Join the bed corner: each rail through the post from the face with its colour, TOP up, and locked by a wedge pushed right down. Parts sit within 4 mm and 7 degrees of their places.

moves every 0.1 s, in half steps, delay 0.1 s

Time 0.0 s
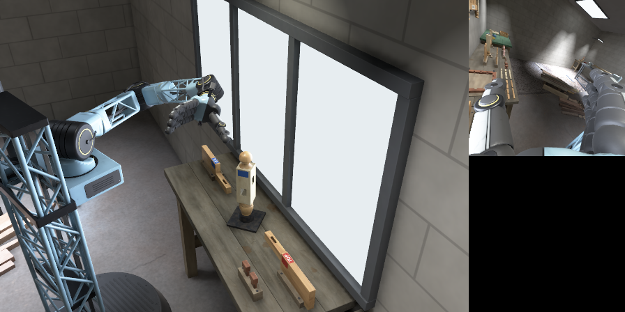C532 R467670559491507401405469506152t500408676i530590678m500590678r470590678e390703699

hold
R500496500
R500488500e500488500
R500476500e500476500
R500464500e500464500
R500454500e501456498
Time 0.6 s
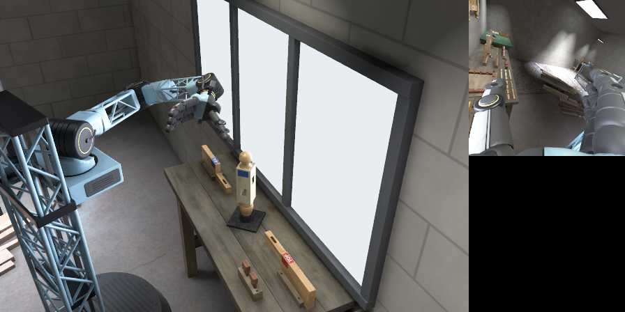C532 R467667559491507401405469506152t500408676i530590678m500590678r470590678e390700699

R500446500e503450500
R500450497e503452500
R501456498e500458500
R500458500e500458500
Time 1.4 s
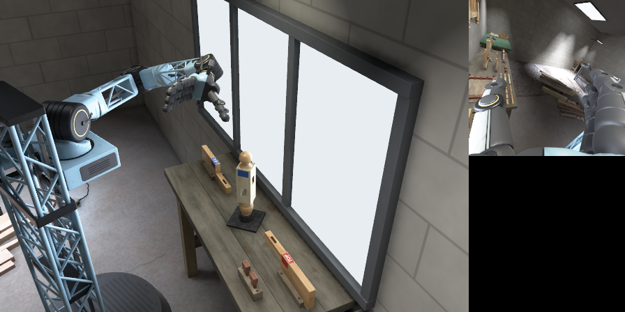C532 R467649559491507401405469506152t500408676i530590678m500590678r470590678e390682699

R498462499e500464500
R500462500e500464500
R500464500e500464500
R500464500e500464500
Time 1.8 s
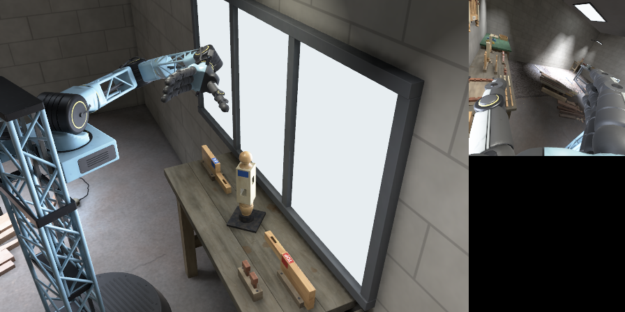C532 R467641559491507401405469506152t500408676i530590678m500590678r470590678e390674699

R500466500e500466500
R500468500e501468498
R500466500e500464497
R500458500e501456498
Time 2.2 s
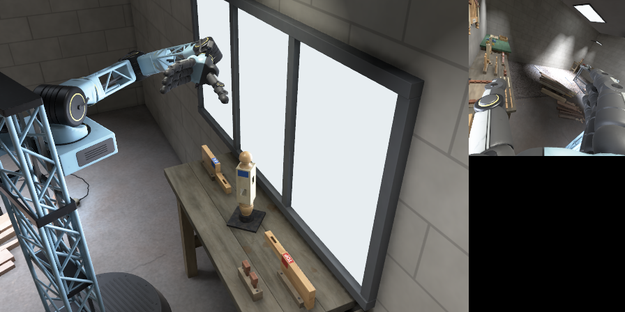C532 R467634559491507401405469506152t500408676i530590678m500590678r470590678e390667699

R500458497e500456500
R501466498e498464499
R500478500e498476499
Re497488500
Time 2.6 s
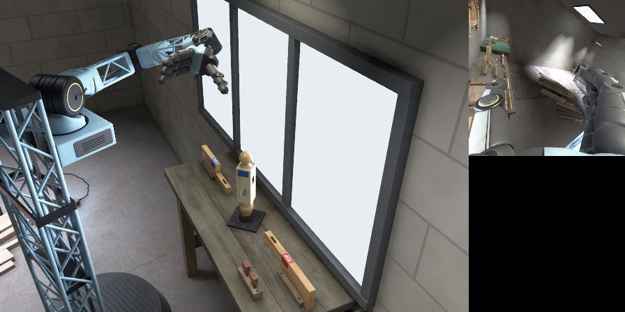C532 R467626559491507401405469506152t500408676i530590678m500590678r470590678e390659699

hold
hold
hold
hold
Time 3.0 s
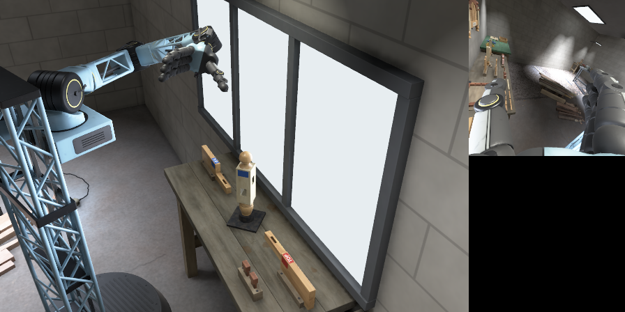C532 R467625559491507401405469506152t500408676i530590678m500590678r470590678e390658699

R499512512503500500500t500502500i500498500m500498500r500498500
R500526527506498499500t500505500i500495500m500495500r500495500
R499546546511498498500t500508500i500492500m500492500r500492500
R500560562517496497500t500510500i500490500m500490500r500490500
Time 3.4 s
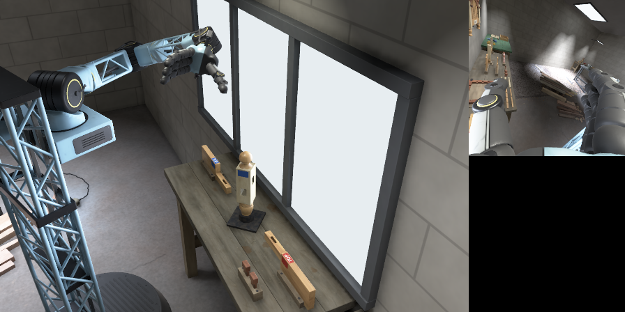C532 R467628562492510401405469505152t500411676i530586679m500586679r470586679e387658700

R499572573520496497500t500510499i500490499m500490499r500490499
R498580579521496498500t500509499i500490499m500490499r500490499
R498582582521496498500t500507500i500490500m500490500r500490500
R499582580521496498500t500506500i500489500m500489500r500489500
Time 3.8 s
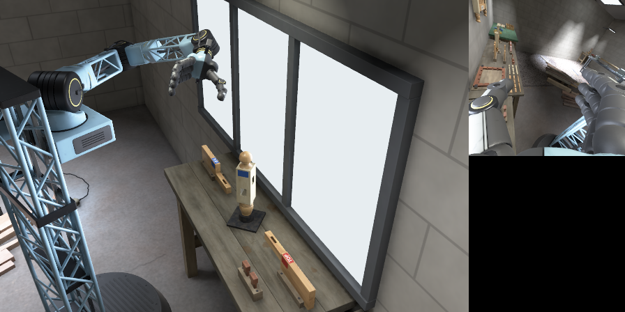C532 R467644578495522403404470498127t500423676i530573678m500573678r470573678e376658703

R499582580523496499500t500506500i500489500m500489500r500489500
R499584580524496497500t500507500i500488500m500488500r500488500
R499584580524496497500t500508499i500489500m500489500r500489500
R499582580523496499500t500509499i500488500m500488500r500488500
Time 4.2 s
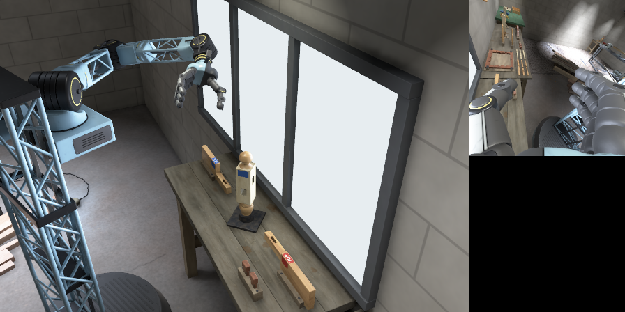C532 R467661595499536407404473491107t500430676i530560678m500560678r470560678e364657705

R499582580523496499500t500509500i500488500m500488500r500488500
R498584582523496499500t500510500i500488500m500488500r500488500
R496584581524496497500t500510500i500489500m500489500r500489500
R498582579524494497500t500511500i500495500m500495500r500495500
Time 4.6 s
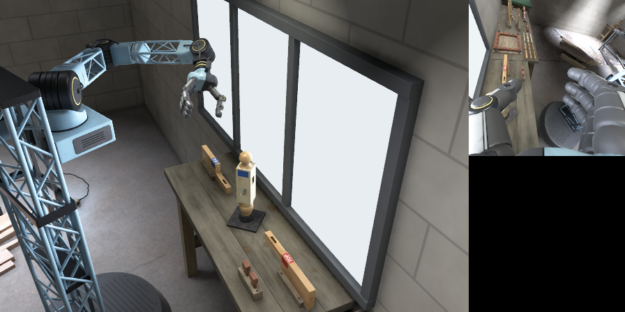C532 R467679612501549413404476485083t500440676i530546678m500546678r470546678e355656705

R498582579523494499500t500510500i500496500m500496500r500496500
R498584579523496499500t500511500
R496584581523496499500t500511500m500498500r500498500e476498500
R498584579523494499500t500506499i500495499m500495499r500495499
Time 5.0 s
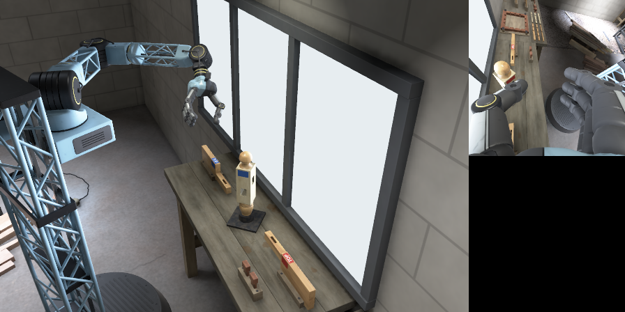C532 R466696628505561421404480478066t500452676i530541678m500541678r470541678e349655705

R498582579523494499500t500501500i500499500m500499500r500499500
R498584579523496499500t500502500
R500584579523496499500t500506499i500498500m500498500r500498500e488502499
R502584580523494499500t500514498i500494499m500494499r500494499
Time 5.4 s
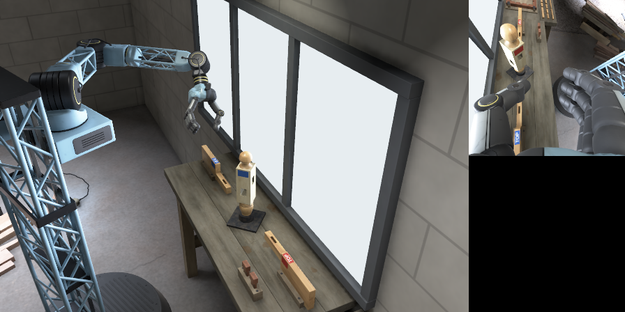C532 R466714645508572431405485473060t500456676i530539678m500539678r470539678e345655705

R502584580523494499500t500501500i500501500m500501500r500501500
R504582581523494499500
R503582578523496499500e503506500
R504582581523496499500e506512499
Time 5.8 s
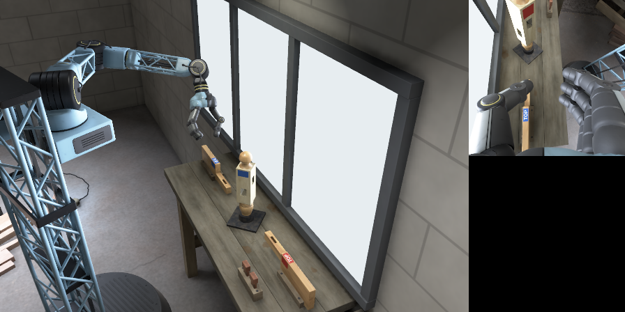C532 R466731662511581442406490467055t500460675i530538678m500538678r470538678e343656705

R505584580523494499500e506512499
R505584580522494501500e510508500
R506584578522494501500e513510499
R506584578523496499500e516514499
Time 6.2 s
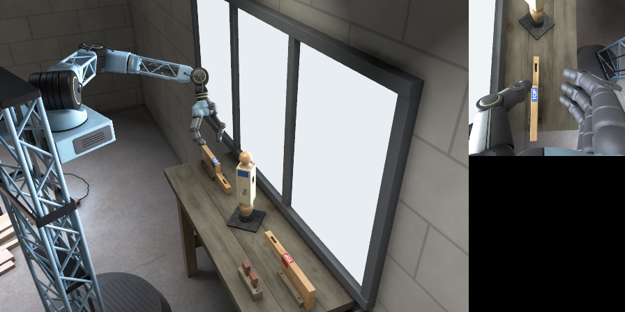C532 R467748679513588455407495464058t500458676i530539678m500539678r470539678e345659705

R504582570520496500500e514518498
R503576554516496499500e512524496
R502562531510496500500e510520497
R503546510e505520496
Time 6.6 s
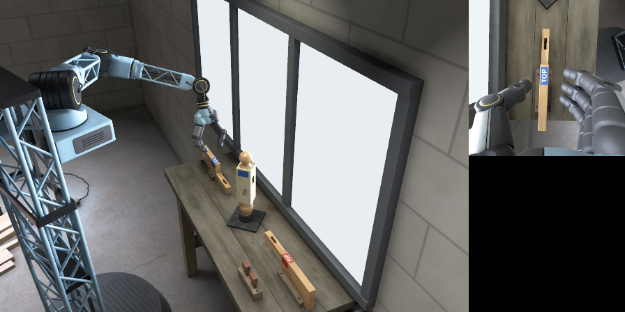C532 R467764693514593465408499461058t500458676i530539678m500539678r470539678e348663704

R501524498
hold
hold
hold
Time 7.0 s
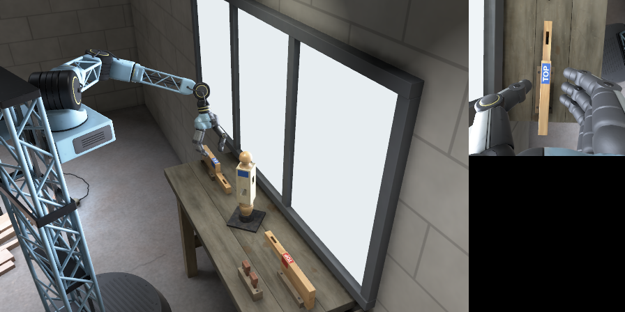C532 R467769694514593467408500461058t500458676i530539678m500539678r470539678e349666704

hold
R501510506t500501500i500499500m500499500r500499500
R502524511t500505500i500495500m500495500r500495500
R501544513
R500556507t500505500i500495500m500495500r500495500e510534493
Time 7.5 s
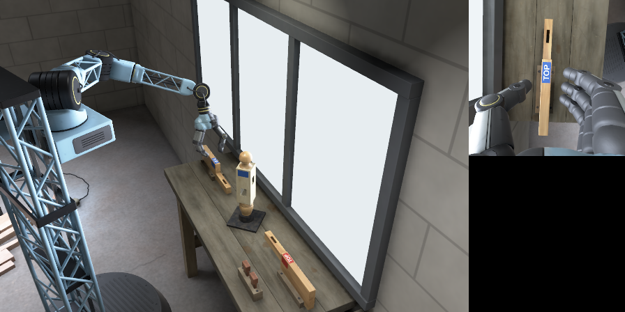C532 R468771695514593467408500460056t500459676i530538678m500538678r470538678e349667704

R499558502t500505500i500495500m500495500r500495500e509540491
R500550500t500505500i500495500m500495500r500495500
R500538500t500505500i500495500m500495500r500495500
R500526500t500505500i500496500m500496500r500496500
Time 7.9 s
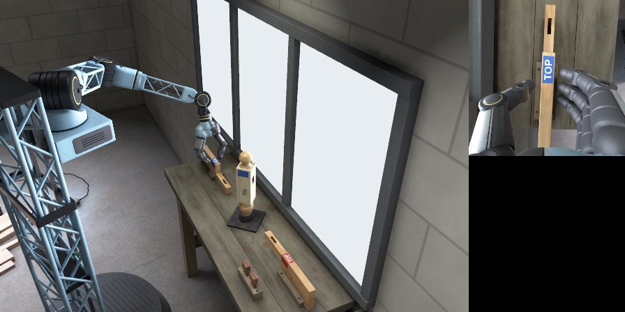C532 R467782696514593466408500461044t500465676i530532678m500532678r470532678e351674702

R501514498t500505500i500496500m500496500r500496500
R500506500t500505500i500496500m500496500r500496500
Rt500504500i500496500m500496500r500496500
Rt500504500i500496500m500496500r500496500
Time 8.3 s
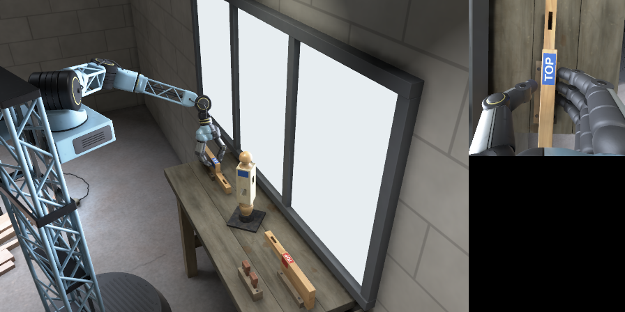C532 R468785696514593467408500461033t500471676i530527678m500527678r470527678e352676702

Rt500504500i500496500m500496500r500496500
Rt500504500i500496500m500496500r500496500
Rt500504500i500496500m500496500r500496500
Rt500504500i500496500m500496500r500496500
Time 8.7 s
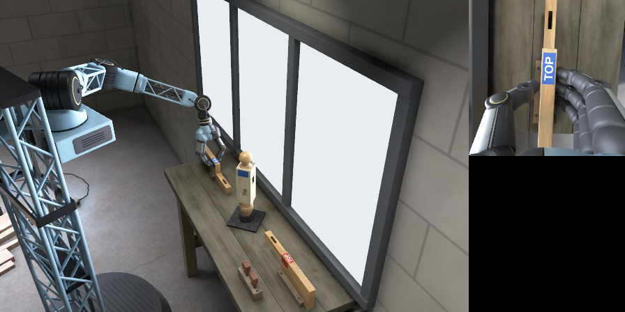C532 R467785696514593467408500460025t500475676i530523678m500523678r470523678e352676702

Rt500499500i500499500m500499500r500499500
Rt500509496i500496498m500496498r500496498
Rt500520491i500490496m500490496r500490496
R501492498t500529487i500486495m500486495r500486495
R500474500t500527488
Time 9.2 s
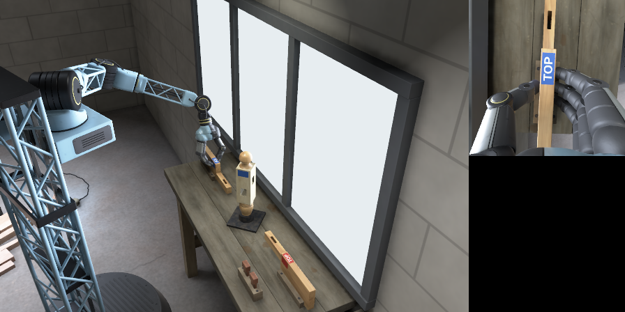C532 R467786696514593467408500460019t500478675i530520677m500520677r470520677e352676702

R501446498500498500500i500486495m500486495r500486495e490470507
R501420491500496500500i500485495e483458510
R505402476500488500500e475446511
R508398454500478500500e470440511
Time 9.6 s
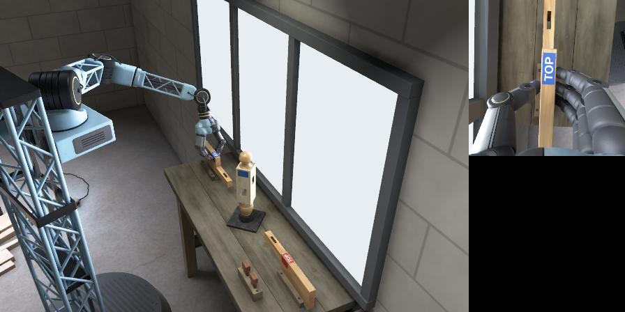C532 R468774694515593467409500459018t500479675i530520678m500520677r470520677e350670703

R509398440500468500500e471438509
R510400431499466502500e477434508
R510402431499466502500e483430507
R510402431497466500500e489430505
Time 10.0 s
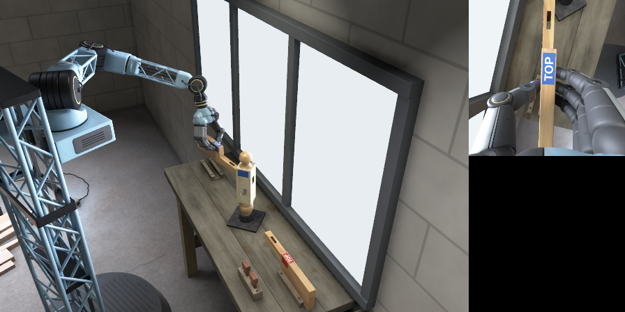C532 R470754682521594472420500440018t500479675i530520678m500520677r470520677e344657705

R512402432498466499500e493430503
R513402430498466499500
R511404429499466502500e503428500
R512402428499466502500e508428499
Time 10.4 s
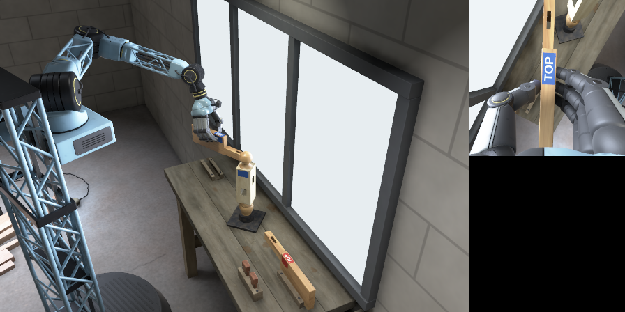C532 R472735668528593478437500422018t500479675i530520678m500520677r470520677e343642706

R512408425497464500500e515428496
R513410423498464499500e522424493
R512416418500464500500e530426492
R514420412500464500500e548428488
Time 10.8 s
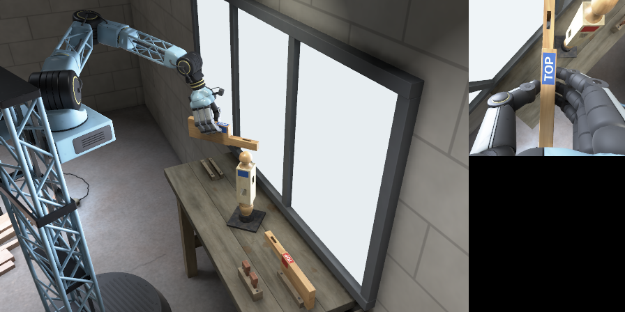C532 R475716653532593485459500409018t500479675i530520678m500520677r470520677e346626705

R514428404497464500500e560430484
R515436400497464500500e569434483
R515446396499464502500e586442480
R516456391500464500500e599448475
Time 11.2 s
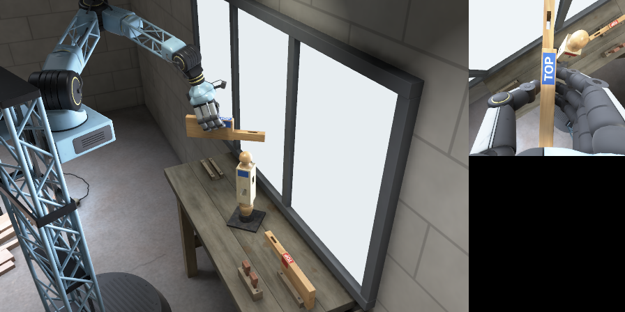C532 R478702633535593493483499401018t500479675i530520678m500520677r470520677e358612702

R517468387498466499500e608454469
R514480384498466499500e620462463
R514492384499470502500e632474456
R514504387499472502500e635486452
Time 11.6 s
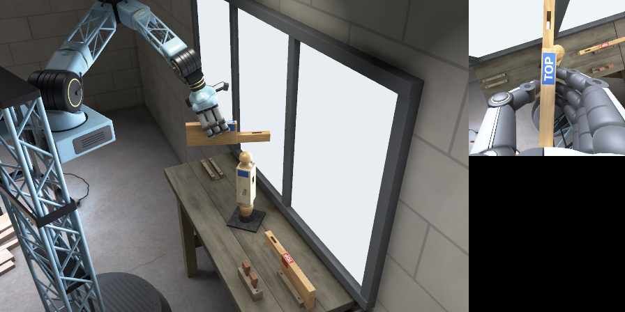C532 R481697611536593502507499400018t500479675i530520678m500520677r470520677e380602696

R515512393497474500500e631494444
R512518398498476499500e627500438
R509524401500476500500e629510432
R510530404500474500500e627516426
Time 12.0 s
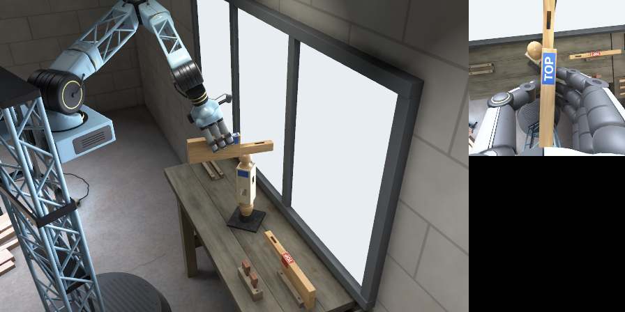C532 R483700589535593508525499403018t500479675i530520678m500520677r470520677e407600685

R509534405499472502500e622522418
R506540409497470500500e615530415
R504550412500468500500e614540409
R503560416500464500500e609550406
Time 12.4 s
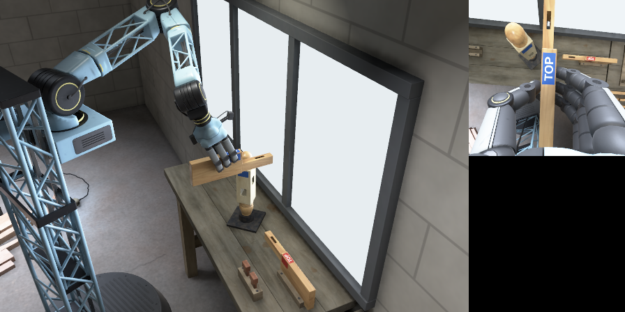C532 R485708570533593514545498411018t500479675i530520678m500520677r470520677e432605669

R500566424500462500500e598558408
R495574438498460499500e582566416
R492580453498460499500e567572427
R491584464500460500500t500524489i500485494m500485495e555572436
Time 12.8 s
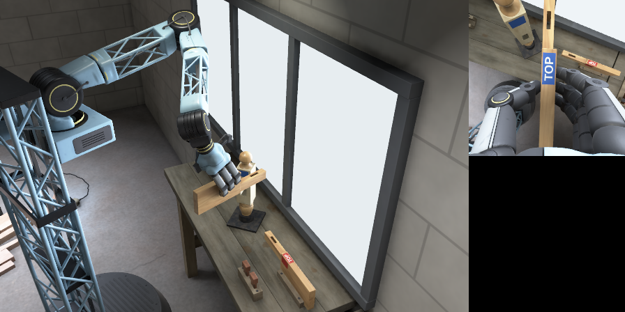C532 R485722556528593523567498426018t500479675i530520678m500520677r470520677e452616651

R489586470500460500500e545576444
R489586475500460500500e536576452
R489582477498462499500e529576456
R493570483498468499500e519566470
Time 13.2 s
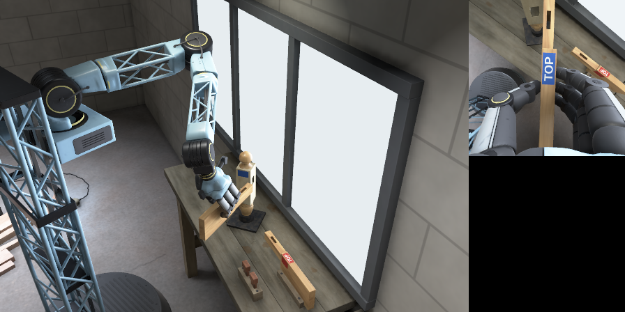C532 R483740550520593530585498448018t500479675i530520678m500520678r470520677e462632639

R495554489500476500500
R498534503500484500500
R504514512
R506502516498498499500
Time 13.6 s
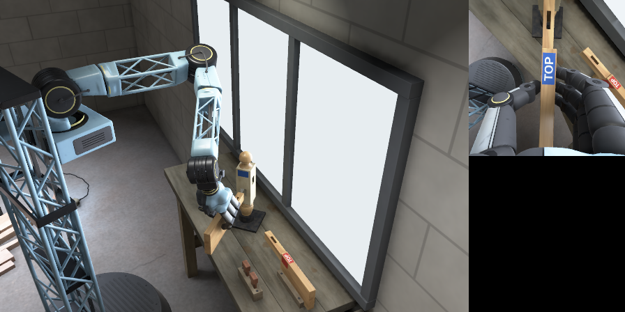C532 R482751549516593533593498462018t500479675i530520678m500520678r470520677e465642634

hold
hold
hold
R505494506
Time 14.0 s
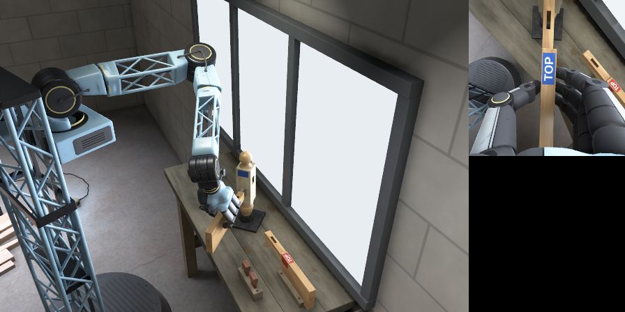C532 R483751551516593532593497462018t500479675i530520678m500520678r470520677e464642636

R510492514
R512494518500498500500
R510496520e491502516
R511496523
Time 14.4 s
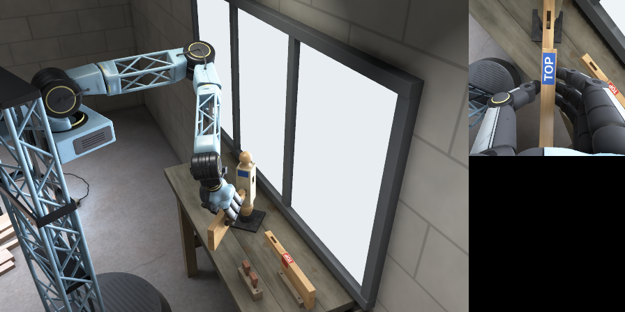C532 R485750554516593532593497463018t500479675i530520678m500520678r470520677e463641637

R511498530
R514500542
R519500556501502498500e475490541
R522500565
